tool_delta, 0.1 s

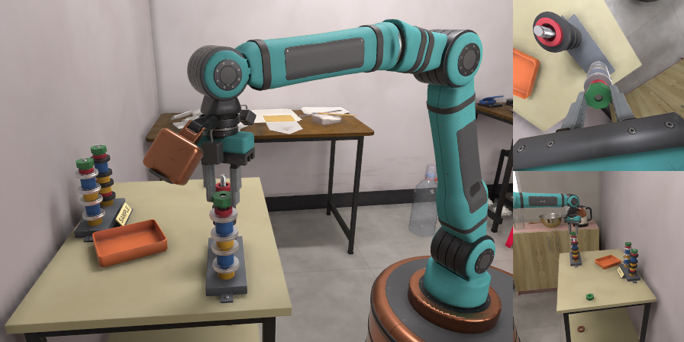R -64 296 656, 0 100 0, 94 0 -34, 38. Camera 489, 0 35 94, 100 1 0

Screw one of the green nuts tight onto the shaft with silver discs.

R500500504500500566490
